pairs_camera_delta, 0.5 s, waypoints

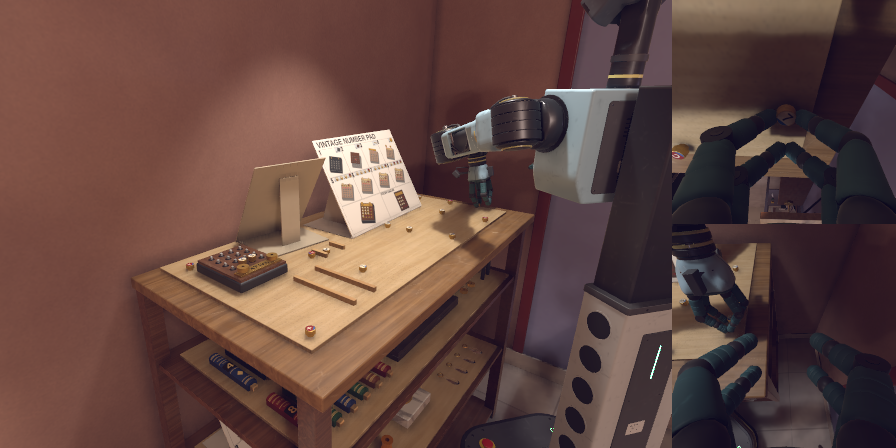R 701 -188 1366, -60 40 69, 66 -25 71, 49, tips 19 -32 131, 19 32 131, -19 32 131, -19 -32 131. L 519 -76 1394, 20 96 18, 58 -26 77, 14, tips 18 17 130, 19 -13 131, -19 -4 130, -19 8 129. Base. Camera 418, 0 -95 -33

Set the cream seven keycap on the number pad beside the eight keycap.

R: position x=-1 y=+0 z=+0 grip=-1 index index_x=+0 index_y=+0 index_z=+0 middle middle_x=+0 middle_y=+0 middle_z=+0 ring ring_x=+0 ring_y=-1 ring_z=+0 | L: position x=-104 y=+13 z=-73 rotation rx=-0.2 ry=-30.5 rz=-1.3 grip=-14 thumb thumb_x=+0 thumb_y=-10 thumb_z=-3 index index_x=+0 index_y=+16 index_z=-7 middle middle_x=+0 middle_y=+12 middle_z=-6 ring ring_x=+0 ring_y=-12 ring_z=-6 | base forward=+0 left=+0 turn_left=+0.0
